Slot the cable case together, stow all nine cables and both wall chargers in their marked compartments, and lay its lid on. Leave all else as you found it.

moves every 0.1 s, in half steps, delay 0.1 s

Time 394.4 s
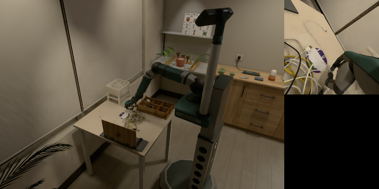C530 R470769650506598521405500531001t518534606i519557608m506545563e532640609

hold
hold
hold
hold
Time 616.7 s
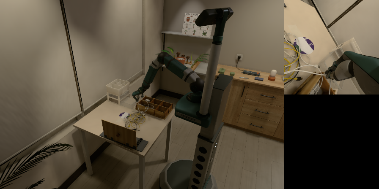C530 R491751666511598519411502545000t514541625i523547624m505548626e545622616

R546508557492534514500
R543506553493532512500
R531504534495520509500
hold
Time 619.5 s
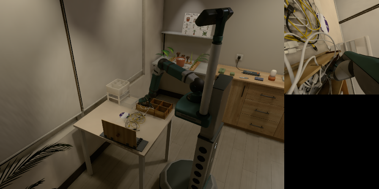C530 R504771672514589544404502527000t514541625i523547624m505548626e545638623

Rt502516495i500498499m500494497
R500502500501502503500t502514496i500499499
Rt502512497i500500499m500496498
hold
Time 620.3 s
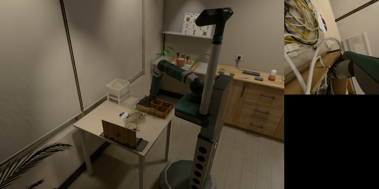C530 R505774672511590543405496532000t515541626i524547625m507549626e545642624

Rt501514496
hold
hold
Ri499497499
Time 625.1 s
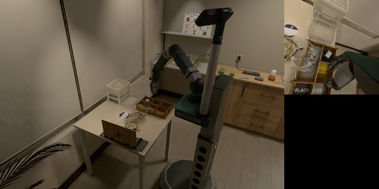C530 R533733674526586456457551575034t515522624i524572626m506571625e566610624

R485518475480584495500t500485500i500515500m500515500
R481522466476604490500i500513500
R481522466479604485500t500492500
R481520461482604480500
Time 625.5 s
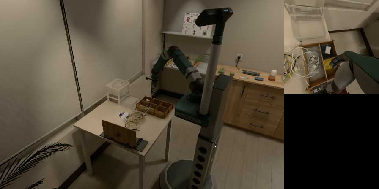C530 R529736668499578438504562578061t515509624i524585626m506585625e564613625

R479520460485604475500
R477520456489604471500
R475520455492602465500
R474520453495600460500
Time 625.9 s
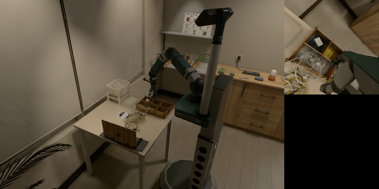C530 R523740660467576444564562545064t515507624i524586626m506586625e559616625

R472520453498598455500
R468518451504594449500
R466518450509592445500
R464518451515590442500
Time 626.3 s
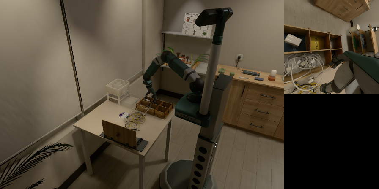C530 R516745650466590474594530482064t515507624i524586626m506586625e548624620

R466520455520580442500
R479530472515550462500
R495540493506520485500
R503544502
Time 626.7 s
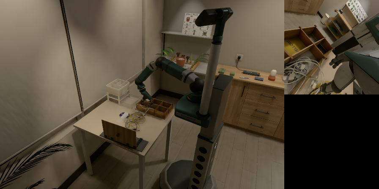C530 R512750644486599493586508449064t515507624i524586626m506586625e540632617

R505546503
R501546503
R500546500
R500544500
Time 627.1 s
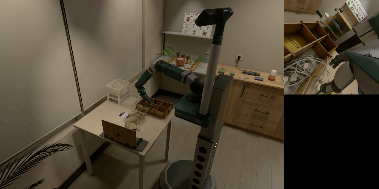C530 R513761644486599493586508449064t515507624i524586626m506586625e539642618

R500544500
R500544500
R500542500
R500526500
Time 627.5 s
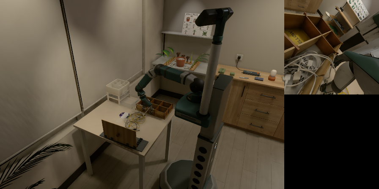C530 R513769644486599492586508449064t515507624i524586626m506586625e538648619

hold
hold
hold
hold
Rt500506500i500496500m500495500
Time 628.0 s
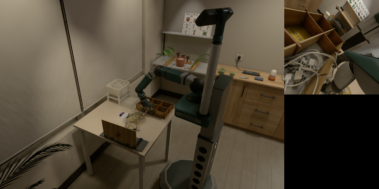C530 R513771644486599493586508449064t515507624i524586626m506586625e538651619

hold
Rt500506500i500496500m500495500
Rt500505500i500495500m500495500
Rt500504500i500495500m500495500
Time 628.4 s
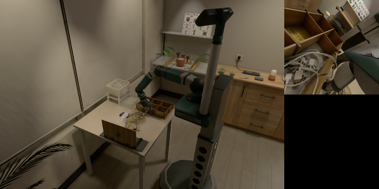C530 R513771644486599493586508449051t515514624i524581626m506580625e538651619

Rt500504500i500495500m500495500
Rt500504500i500495500m500495500
Rt500504500i500494500m500495500
Rt500504500i500494500m500495500
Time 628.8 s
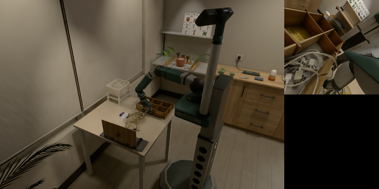C530 R513771644486599493586508449040t515519624i524574626m506573625e538651619

Rt500504500i500494500m500495500
Rt500504500i500494500m500495500
Rt500504500i500494500m500495500
Rt500504500i500494500m500495500
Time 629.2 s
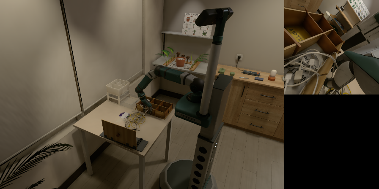C530 R513771644486599493586508449028t516523624i524566626m506567625e538651619

Rt500504500i500494500m501495500
Rt500504500i500494500m501495500
Rt499504500i500494500m500495500
Rt499505500i500494500m500495500
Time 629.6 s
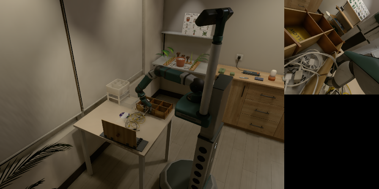C530 R513771644486599493586508449017t515528624i524559626m507561625e538651619

Rt500505500i500493500m500495500
Rt500505500i500493500m500495500
Rt500505500i500493499m500494500
Rt500505500i500493498m500494500
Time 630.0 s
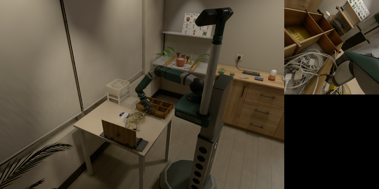C530 R513771644486599493586508449006t515533625i524552626m507555626e538651619

Rt500506500m500494500
Rt500506500m500494500
Rt500506500
Rt500508499
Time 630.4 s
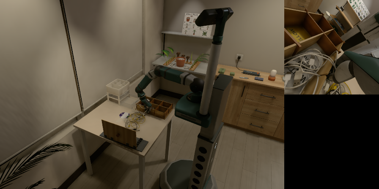C530 R513771644486599493586508449000t515537625i525547625m507548626e538651619

Rt500509499
Rt500506498i498498499m499497498
Rt500511496i497495498m499495497
hold
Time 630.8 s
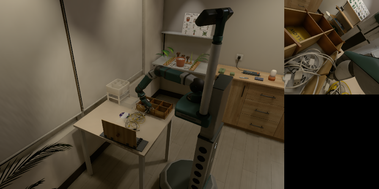C530 R513771644486599493586508449000t515540625i524548625m506547626e538651619

hold
hold
hold
Rt501510497
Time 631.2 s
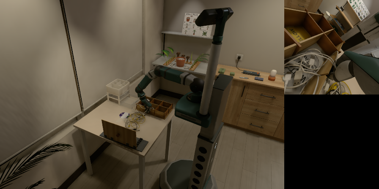C530 R513771644486599493586508449000t515541625i524547625m507547626e538651619

hold
Rt501511496i499495498
Rm499496497
Ri498494498m499495497
Rt501512496
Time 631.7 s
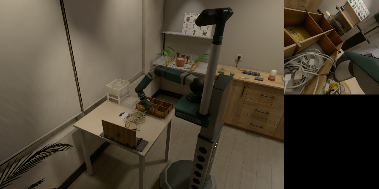C530 R513771644486599493586508449000t515541625i525548625m506546625e538651619

hold
hold
hold
hold
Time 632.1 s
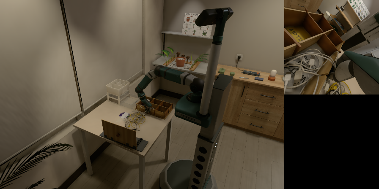C530 R513771644486599493586508449000t515541625i524548625m506546625e538651619

Rt501513496
Ri497494497
Ri497493497m499495497
Rt501513495
Rt501510497i498494498m499495498
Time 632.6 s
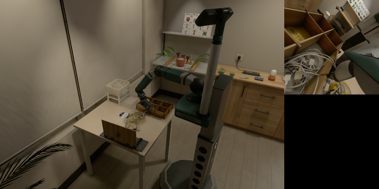C530 R513771644486599493586508449000t515542625i524549625m506547625e538651619

Rt501508497m500496498
hold
hold
Rt501510497
R500494500
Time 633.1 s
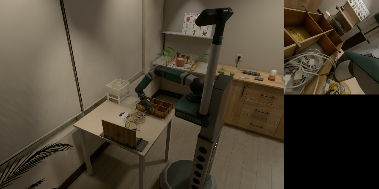C530 R513771644486599493586508449000t515541625i524548625m506546625e538651619

R500488500
R500474500t501511496
R502462501m499496498
R500444500
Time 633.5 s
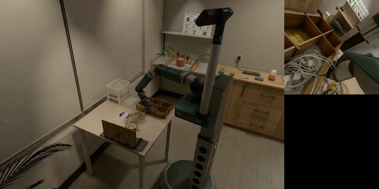C530 R513766644486599493586509449000t515541625i524548625m506546625e538647619

R501432498t501512496i498494498
R501420498
R500422500t501513495i498494497m500495497
R500448500t501514495i497493497m500494497
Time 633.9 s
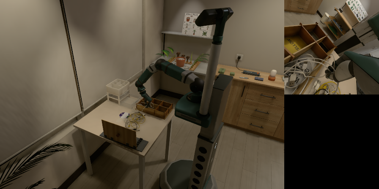C530 R513751644486599493586509449000t515541625i524548625m506546625e540634617

R500480500t501516494i497492497
Rt501516494m499493496
Rm498493496
Rt501517494
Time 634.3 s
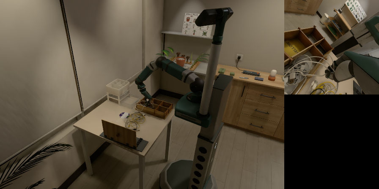C530 R513749644486599493586508449000t516541625i525548625m508546625e541632617

hold
Ri496491496
hold
hold
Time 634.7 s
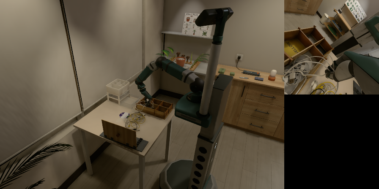C530 R513749644486599493586508449000t516542625i525549625m506545624e541632617

hold
hold
hold
hold
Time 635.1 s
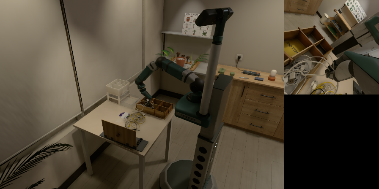C530 R513749644486599493586508449000t516543624i525549625m506545624e541632617

hold
R522498513498506499500
R545494526499512497500
R557494533498516499500
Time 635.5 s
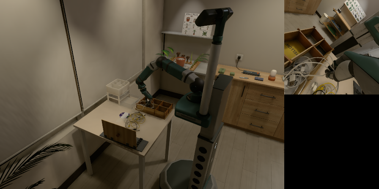C530 R517748647486599493583507445000t516543624i525549625m506545624e543631619

R555496532498516499500
R552504530498514499500
R551510527498514499500
R549516526500514500500
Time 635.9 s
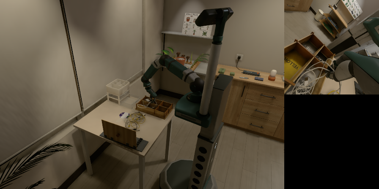C530 R528749653486599493577506437000t516543624i525549625m506544624e550630625

R546516524501514498500
R529512514
hold
hold
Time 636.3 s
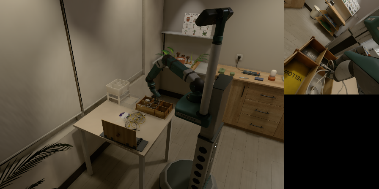C530 R535751657486599494573506432000t516543624i525549625m506544624e554632628

hold
hold
hold
R500500500500500500500
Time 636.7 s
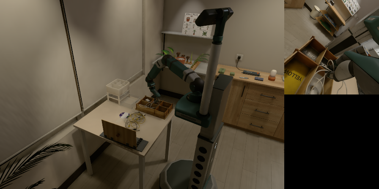C530 R535751657486599494573506432000t516543624i525549625m506544624e553632628

hold
hold
hold
hold
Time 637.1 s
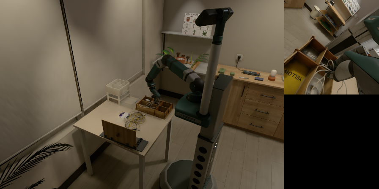C530 R535751657486599494573506432000t516543624i525549625m506544624e553632628

hold
R495514504501502498500
R489528507
R485538510499502497500
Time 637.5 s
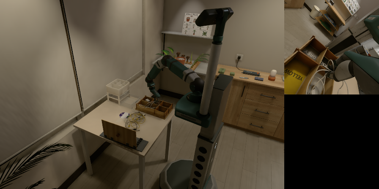C530 R534754658487599494573506432000t516543624i525549625m506544624e553635629

R485538510499502497500
R487536506
R487536506501500498500
R486536504498498499500
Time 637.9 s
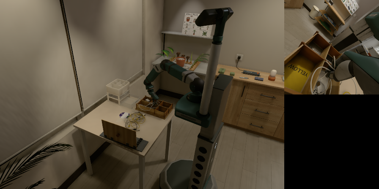C530 R531761659489599494572504431000t516543624i525549625m506544624e551642629

R487534502
R488534500498498499500
R488534500498498499500
R488534500498498499500
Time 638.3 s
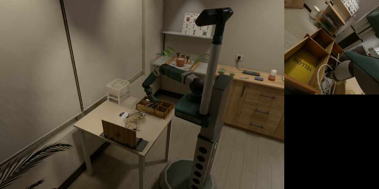C530 R529768659490599492573502432000t516543624i525549625m506544624e549652629

R488532500498498499500
R493520500
R497508501
hold
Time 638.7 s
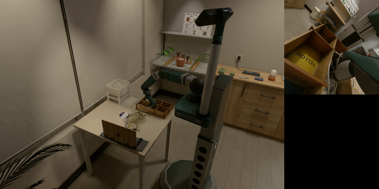C530 R527773659491599491574501433000t516543624i525549625m506544624e549661628

hold
R500500500
hold
hold
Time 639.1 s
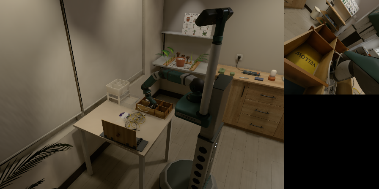C530 R527773659491599491574501433000t516543624i525549625m506544624e549661629

hold
hold
hold
hold
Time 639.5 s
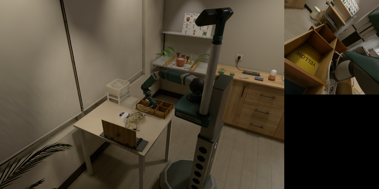C530 R527773659491599491574501433000t516543624i525549625m506544624e549661629

hold
hold
hold
hold
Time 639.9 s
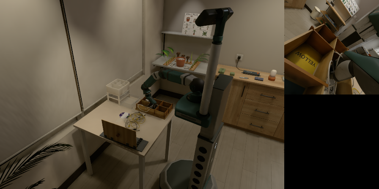C530 R527773659491599491574501433000t516543624i525549625m506544624e549661629

R503478499
R507454500502502501500
R510442499
R513442498502502501500
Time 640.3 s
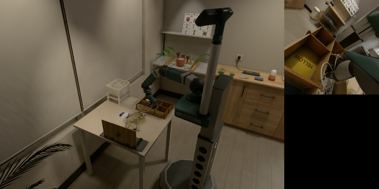C530 R528767659490599492574502432000t516543624i525549625m506544624e549655629

R514442499502502501500
R520442502502504501500
R526446503503506502500
R530452508505506503500
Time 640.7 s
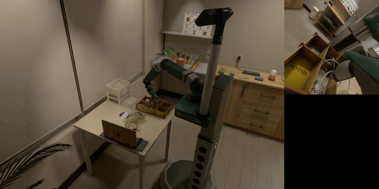C530 R532754660488599495572505430000t516543624i525549625m506544624e552638629

R532472521504508505500
R532494532507510504500
R528512539507512504500
R525516537507510504500
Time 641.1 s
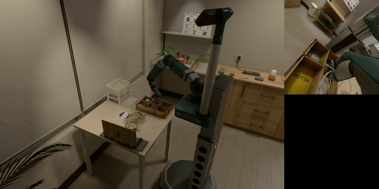C530 R538752666485599500566510426000t516543624i525549625m506544624e557633631

R515512522505506503500
hold
R498500499
hold
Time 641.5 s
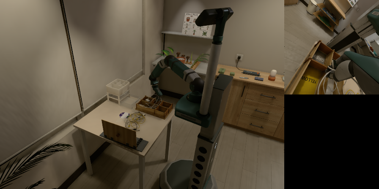C530 R540753669484599503564513424000t516543624i525549625m506544624e559634633

hold
hold
hold
hold
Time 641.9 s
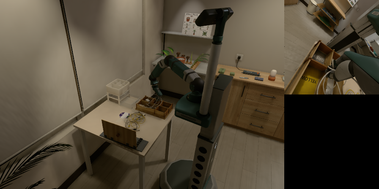C530 R540753669484599503564513425000t516543624i525549625m506544624e559634633

hold
hold
hold
hold
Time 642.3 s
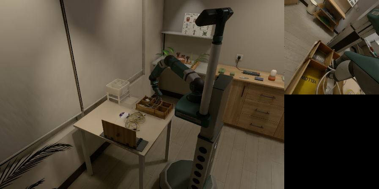C530 R540753669484599503564513425000t516543624i525549625m506544624e559634633

hold
hold
hold
hold
